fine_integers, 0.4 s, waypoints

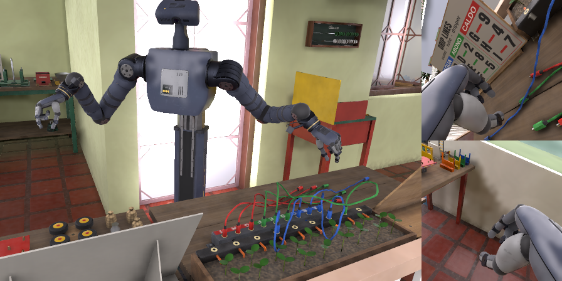R 419 -413 215, 36 16 -92, 74 -65 17, 15, tips 15 25 124, 15 68 126, 6 43 74, -10 40 66, -21 39 59. L 132 676 139, -18 36 -92, -62 -76 -18, 15, tips 15 -26 124, 15 -68 126, 7 -43 74, -10 -40 66, -21 -39 59. Base. Camera 1451 557 611, -91 -26 -32, -29 96 4
41931,-41321,21453,27766,13123,6289,1535,1527,2545,12430,1536,6834,12566,642,4326,7398,-1009,4047,6570,-2106,3942,5912,13213,67625,13875,-26739,9012,4225,1531,1517,-2555,12429,1499,-6842,12573,658,-4328,7385,-959,-4037,6558,-2136,-3885,5926,0,0,0

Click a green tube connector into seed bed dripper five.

41931,-41303,21417,27769,13124,6290,1493,1488,2537,12404,1529,6801,12564,638,4341,7412,-977,4077,6503,-2075,3946,5924,11168,66866,6957,-24884,9818,7814,1504,1569,-2497,12427,1518,-6894,12518,654,-4316,7346,-965,-4025,6526,-2092,-3917,5937,-1,4,1
